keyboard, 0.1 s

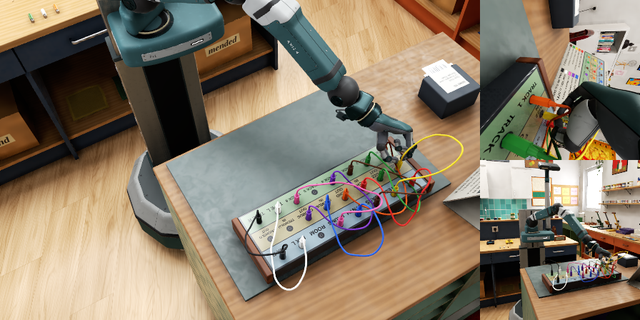R 326 1055 722, 17 67 -73, 97 0 23, 1, tips 15 34 108, 19 56 108, 7 45 63. Base. Camera 1147, -6 81 58, 100 7 0

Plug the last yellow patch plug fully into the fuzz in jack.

> f1 x1
